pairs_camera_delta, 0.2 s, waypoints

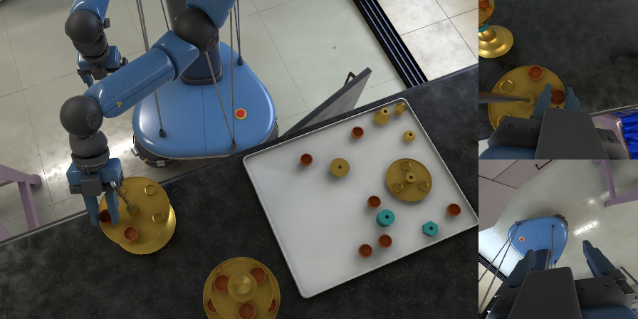R -346 -210 1225, 0 37 93, -100 7 -3, 94. L -274 117 939, 5 88 47, -100 7 -3, 29. Base. Camera 1062, 0 -37 -93

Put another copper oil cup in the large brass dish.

L: position x=+0 y=+0 z=+0 grip=+12 | base forward=+0 left=+0 turn_left=+0.0
